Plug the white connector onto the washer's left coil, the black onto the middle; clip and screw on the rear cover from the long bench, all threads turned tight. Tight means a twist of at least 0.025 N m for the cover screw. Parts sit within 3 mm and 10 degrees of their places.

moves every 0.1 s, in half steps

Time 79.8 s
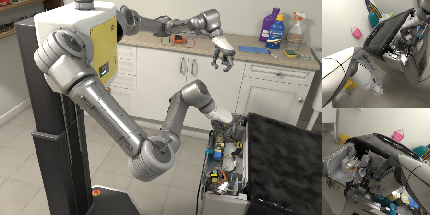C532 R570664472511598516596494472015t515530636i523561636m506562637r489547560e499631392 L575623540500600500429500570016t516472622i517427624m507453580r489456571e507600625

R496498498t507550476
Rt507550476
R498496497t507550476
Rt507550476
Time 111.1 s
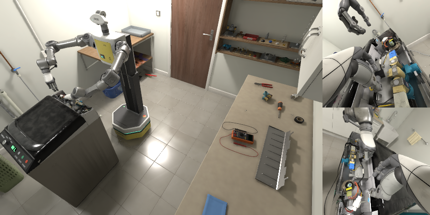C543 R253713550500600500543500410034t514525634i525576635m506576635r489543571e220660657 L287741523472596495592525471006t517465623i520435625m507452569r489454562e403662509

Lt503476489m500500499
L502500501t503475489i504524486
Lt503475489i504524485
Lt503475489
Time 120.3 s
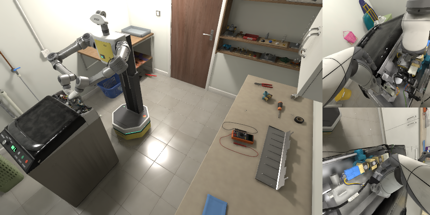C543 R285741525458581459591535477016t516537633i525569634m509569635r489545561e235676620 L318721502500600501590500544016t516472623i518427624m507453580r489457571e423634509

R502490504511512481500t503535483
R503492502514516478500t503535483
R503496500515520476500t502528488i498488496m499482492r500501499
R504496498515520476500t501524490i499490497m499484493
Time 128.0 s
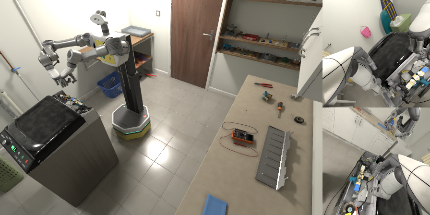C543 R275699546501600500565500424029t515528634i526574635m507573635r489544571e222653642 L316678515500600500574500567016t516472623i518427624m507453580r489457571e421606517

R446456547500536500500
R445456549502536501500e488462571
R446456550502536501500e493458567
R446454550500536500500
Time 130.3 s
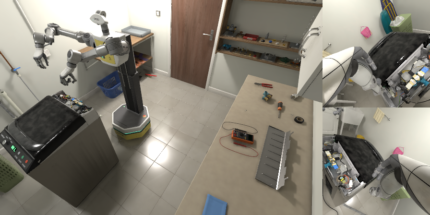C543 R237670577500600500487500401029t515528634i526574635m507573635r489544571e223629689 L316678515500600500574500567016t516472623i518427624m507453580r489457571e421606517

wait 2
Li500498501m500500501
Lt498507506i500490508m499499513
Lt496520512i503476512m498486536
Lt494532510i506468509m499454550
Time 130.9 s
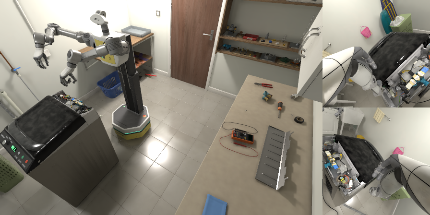C543 R237670577500600500487500401029t515528634i526574635m507573635r489544571e223629689 L316678515500600500574500567029t514479629i518415632m506452595r489457571e421606517

Lt495529504i506476503m501440540
Li505489500m502451519
Lt499508499i503494499m502473503
Lt499504499
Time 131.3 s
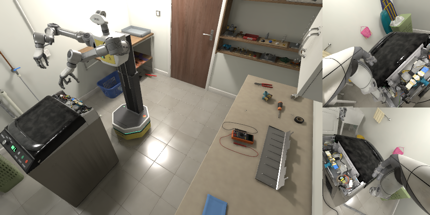C543 R237670577500600500487500401029t515528634i526574635m507573635r489544571e223629689 L316678515500600500574500567101t509508633i525390636m507392636r489457571e421606517

hold
hold
Rt500498500i500504500m499501500
Rt497483502i501522500m500513501r500500506
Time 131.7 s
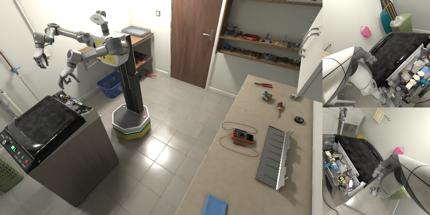C543 R237670577500600500487500401030t515528634i526574635m507573635r489544571e223629689 L316678515500600500574500567104t509510633i525388635m507388635r489457571e421606517

Rt494460498i500541494m500537496r498509529
Rt492445488i499554483m500556485r496548549
Rt494451481i498545480m499553478r497583537
Rt497470483r497584511
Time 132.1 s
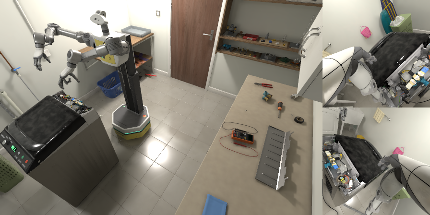C543 R237670577500600500487500401104t507474626i525629622m507627624r484585621e223629689 L316678515500600500574500567104t509510633i525388635m507388635r489457571e421606517

Ri500513490m500515489r503555489
Rt500495495r504522489
Ri500503497m500503498r504510493
Rm500501499
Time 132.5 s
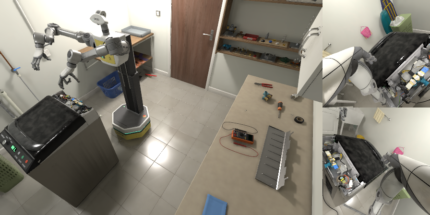C543 R237670577500600500487500401104t506461616i525642612m507642613r488640610e223629689 L316678515500600500574500567104t509510633i525388635m507388635r489457571e421606517

B500502502
B502508508
B504516517
B506526528
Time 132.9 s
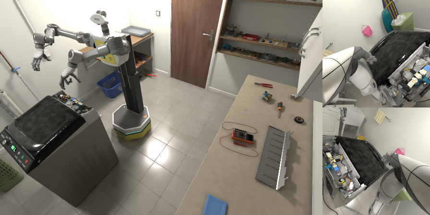C543 R240671572500600500489500401104t506461616i525642612m507643612r489643608e225629683 L320678512501600499573500569104t509510633i525388635m507388635r489457571e427606516

B507536538
B508545546
B509552553
B510557560
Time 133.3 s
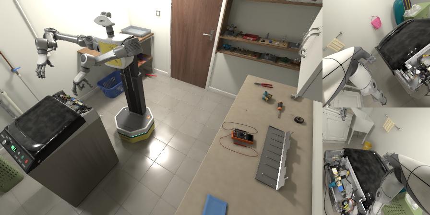C543 R267671542500600500503500400104t506461616i525642612m507643612r489643608e236629650 L354678492500600500563500578104t509510633i525388635m507388635r489457571e459606511

B511562566
B511567570
B511569572
B511570574
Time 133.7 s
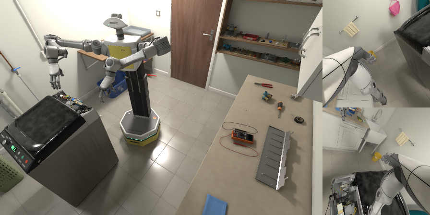C543 R313671504500600500523500403104t506461616i525642612m507643612r489643608e261629605 L408678473500600500546500589104t509510633i525388635m507388635r489457571e507606513

B511570574
B511569572
B511565568
B511560564
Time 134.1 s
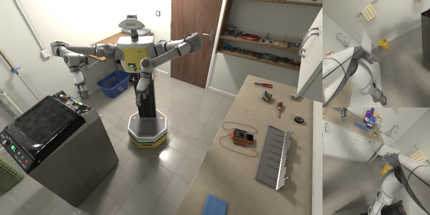C543 R369670476500600500543500409104t506461616i525642612m507643612r489643608e296629563 L469678466500600500526500596104t509510633i525388635m507388635r489457571e556606525

B510555558
B509549551
B507540543
B506532534
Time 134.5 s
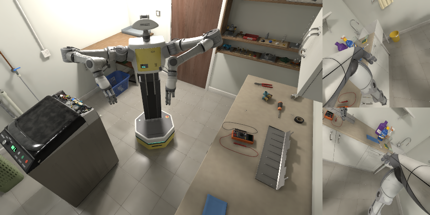C543 R413670463499600500556501417104t506461616i525642612m507643612r489643608e327629538 L513678468500600500511500599104t509510633i525388635m507388635r489457571e590606540

B505523524
B503513514
B502504506
B504500504
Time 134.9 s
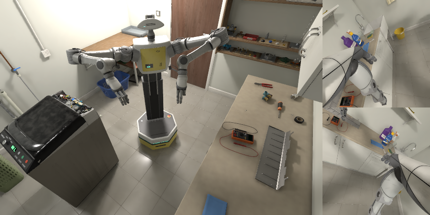C543 R427670460499600500560501420104t506461616i525642612m507643612r489643608e338629531 L526678470500600500506500600104t509510633i525388635m507388635r489457571e600606545

B509498507
B515498512
B520498517
B526498522
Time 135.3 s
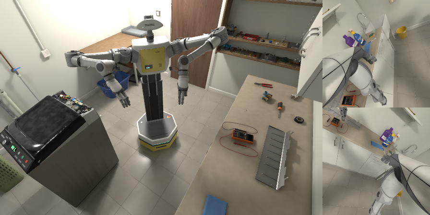C543 R431670453500600500562500422104t506461616i525642612m507643612r489643608e341629520 L530678466500600500503500600104t509510633i525388635m507388635r489457571e602606544

B531498526
B535497530
B539497534
B544496538
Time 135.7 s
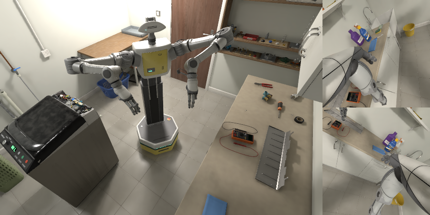C543 R447670436500600500569500428104t506461616i525642612m507643612r489643608e352629495 L545678458500600500494500600104t509510633i525388635m507388635r489457571e610606541

B548496540
B550496543
B553497545
B555497547
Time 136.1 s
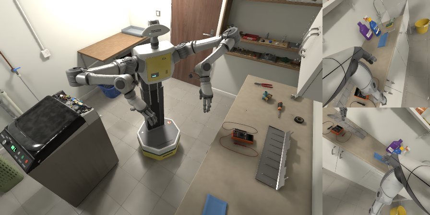C543 R473671413500600500578500437104t506461616i525642612m507643612r489643608e370629460 L567678447500600500482500598104t509510633i525388635m507388635r489457571e621606538

B556497548
B557496549
B557496549
B557496549
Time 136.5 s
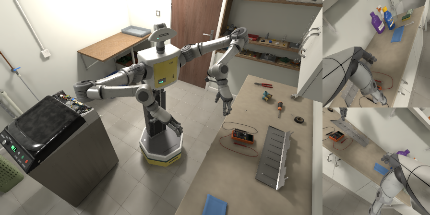C543 R505670392500600500586500449104t506461616i525642612m507643612r489643608e397629424 L593678439500600500468500595104t509510633i525388635m507388635r489457571e634606537

B557497549
B555497547
B554497546
B551496544
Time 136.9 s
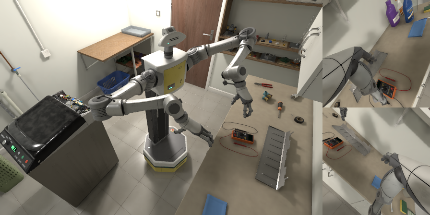C543 R540671375500600500592500461104t506461616i525642612m507643612r489643608e428629392 L621678434500600500455500589104t509510633i525388635m507388635r489457571e647606537

B548496542
B544497538
B541497535
B537497531
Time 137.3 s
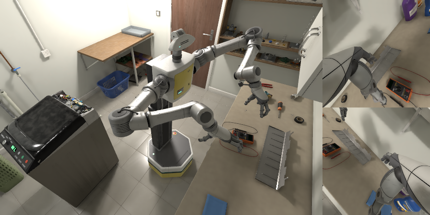C543 R569671366500600500596500472104t506461616i525642612m507643612r489643608e456629369 L643678433500600500445500584104t509510633i525388635m507388635r489457571e657606539

B532497528
B527498523
B522498519
B516498514
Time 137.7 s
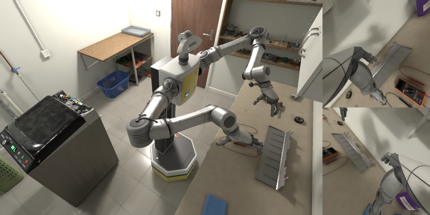C543 R588671361500600500598500479104t506461616i525642612m507643612r489643608e475629357 L657678434500600500439500579104t509510633i525388635m507388635r489457571e663606540

B511499510
hold
hold
hold
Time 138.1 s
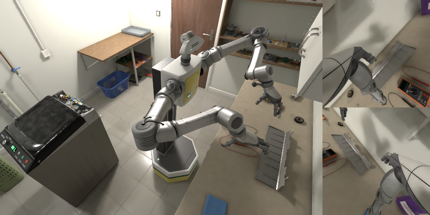C543 R593671361500600500598500481104t506461616i525642612m507643612r489643608e480629354 L660678435500600500438500578104t509510633i525388635m507388635r489457571e665606541

hold
hold
hold
L510508497499498502500t501495501i500503500m500503500
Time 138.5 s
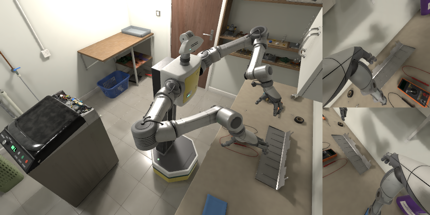C543 R593671361500600500598500481104t506461616i525642612m507643612r489643608e480629354 L660678435500600500438500578104t509510633i525388635m507388635r489457571e665606540

L519516491500496503500t501491501i500506500m500507500
L536532482499494504500t502489501i500509500m500510500
L553546472498492506500t502489500i500509500m500511500
L565558466500488507500t502489500i500510500m500511500
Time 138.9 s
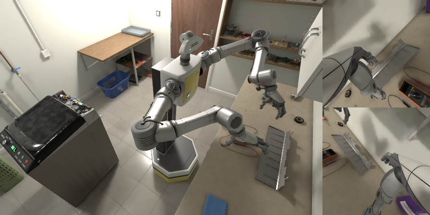C543 R593670361500600500598500481104t506461616i525642612m507643612r489643608e480629354 L667684430497600500435498576085t511498634i525398635m507398635r489457571e667611536

L567562462500488507500t502489500i500510500m500511500e513542452
L567562462499488509500t502489500i500511500m500511500e511544451
L567560462497488508500t502489500i500511500m500511500e510548453
L566560464498486506500t502490500i500511500m500511500e508550449
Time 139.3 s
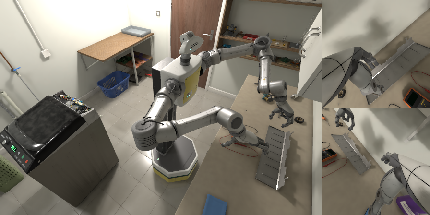C543 R593671361500600500598500481104t506461616i525642612m507643612r489643608e480629354 L681698422490599500429493570058t513485634i525411635m507412635r489457571e669620527

L566558464498488506500t500502500i500502500m500502500e505550446
L567560462498488506500t500493499i500504500m500504499r500500499
L569562464498488506500t500501500i500501500m500501500r500500501
L567560462497486508500t501496500i500505500m500504500
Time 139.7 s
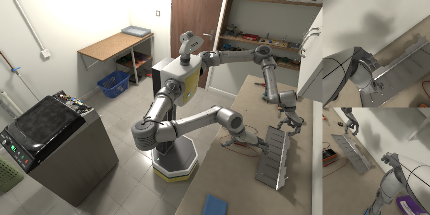C543 R593671361500600500598500481104t506461616i525642612m507643612r489643608e480629354 L695711414484599499424488563046t514479634i525417635m507418635r489457571e670630516

L567560462497486508500t500498500i500502500m500501500r500500501
L566558464498488506500t501483497i500508499m500507498r500500498
L561552468499490504500t500501500i500501500m500501500r500500499
L545538476499492502500t500498500i500502500m500501500
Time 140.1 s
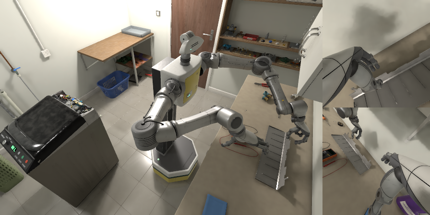C543 R593671361500600500598500481104t506461616i525642612m507643612r489643608e480629354 L709724405478597497419484557032t515471633i525423635m507422634r489457570e667644502

L528524486497494500500t499507502i500498501m500498502r500500501
L512510497498496499500e487514473
Le492504484
L498496503t500501500
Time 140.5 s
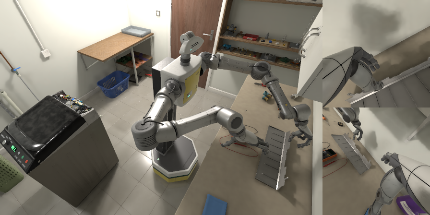C543 R593671361500600500598500481104t506461616i525642612m507643612r489643608e480629354 L713727403477597496418483555041t514477634i525421636m507420636r489457571e665648497

hold
hold
L498508503
L495518504
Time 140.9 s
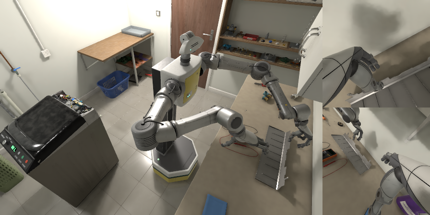C543 R593670361500600500598500481104t506461616i525642612m507643612r489643608e480629354 L713728403478597496418484554041t514478634i525421636m507420636r489457571e665648497

L490534503499500502500
L488546503
L486554502
L488552503500500500500
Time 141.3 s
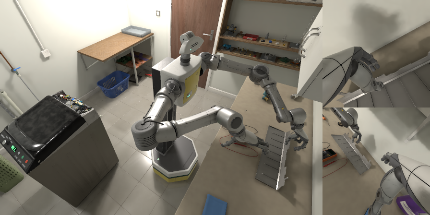C543 R593670361500600500598500481104t506461616i525642612m507643612r489643608e480629354 L711737403477597495418483555041t514478634i525421636m507420636r489457571e664654496

L488542503
L490526503
L495512504499500502500
hold
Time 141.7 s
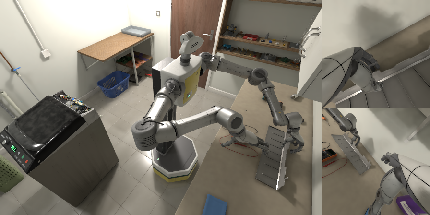C543 R593671361500600500598500481104t506461616i525642612m507643612r489643608e480629354 L709744403476597496418482555041t514478634i525421636m507420636r489457571e663659495

hold
Lt500498500i500503500m500503500
Lt501494500i500506500m500506500
Li500506500
